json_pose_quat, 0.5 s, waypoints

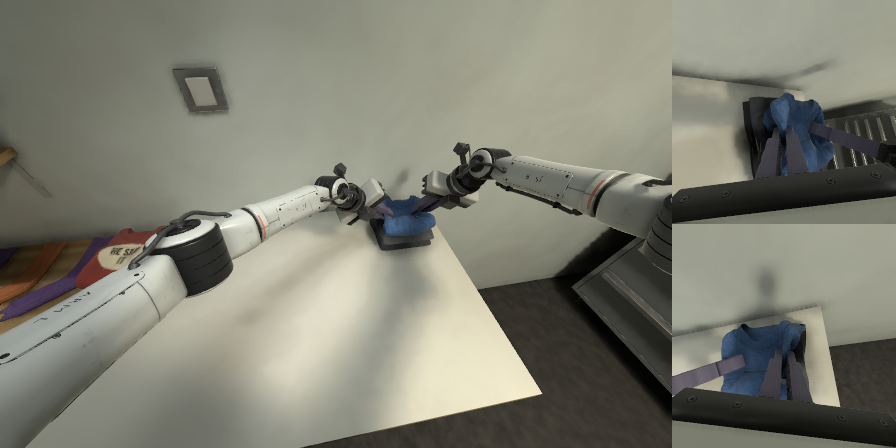R 706 -212 73, 39 29 -87, -2 -95 -32, 8. L 690 -119 69, 45 -60 -66, 12 -70 71, 8. Base. Head 3 46. Camera 149 4 573, 70 3 -72, 5 -100 0
{"right": {"position": [0.706, -0.212, 0.073], "rotation": [0.159, -0.966, 0.042, -0.197], "gripper": 0.008}, "left": {"position": [0.690, -0.119, 0.069], "rotation": [0.363, 0.901, 0.143, 0.190], "gripper": 0.008}, "base": [0.000, 0.000, 0.000], "head": [0.050, 0.798]}

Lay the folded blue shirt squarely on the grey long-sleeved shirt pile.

{"right": {"position": [0.702, -0.214, 0.082], "rotation": [0.155, -0.968, 0.042, -0.194], "gripper": 0.007}, "left": {"position": [0.686, -0.117, 0.080], "rotation": [0.359, 0.903, 0.144, 0.188], "gripper": 0.007}}
